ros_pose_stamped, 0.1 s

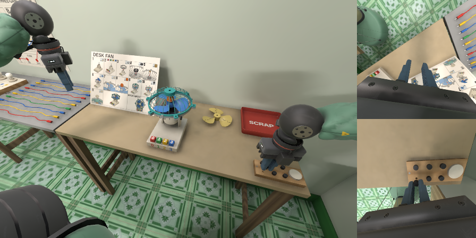R 506 -156 55, 0 0 -100, 26 -97 0, 12. L 459 603 247, 0 0 -100, 65 76 0, 28. Camera 137 33 509, 71 27 -65, 36 -93 0
right_pose: {position: {x: 0.5061, y: -0.1561, z: 0.0551}, orientation: {x: -0.991, y: -0.130, z: 0.002, w: 0.001}}
right_gripper: {position: 0.0124}
left_pose: {position: {x: 0.4590, y: 0.6033, z: 0.2466}, orientation: {x: 0.346, y: 0.938, z: -0.001, w: 0.001}}
left_gripper: {position: 0.0283}

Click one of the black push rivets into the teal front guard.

right_pose: {position: {x: 0.5075, y: -0.1346, z: 0.0926}, orientation: {x: -0.990, y: -0.140, z: 0.002, w: 0.000}}
right_gripper: {position: 0.0001}
left_pose: {position: {x: 0.4584, y: 0.6033, z: 0.2469}, orientation: {x: 0.346, y: 0.938, z: -0.001, w: 0.002}}
